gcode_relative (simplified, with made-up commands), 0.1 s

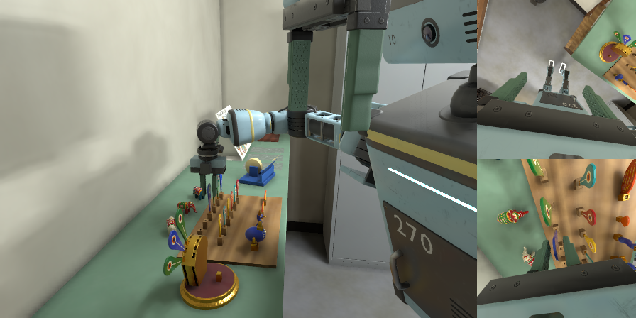R 409 -620 113, 1 1 -100, -94 35 0, 26. L 365 94 486, 0 0 -100, 0 -100 0, 110. Base. Camera 503 379 525, -18 -94 -28, -98 20 -1

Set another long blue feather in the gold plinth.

T1 G91 G1 X0.0 Y0.0 Z0.0 A0.0 B0.0 C-0.5 S0.0
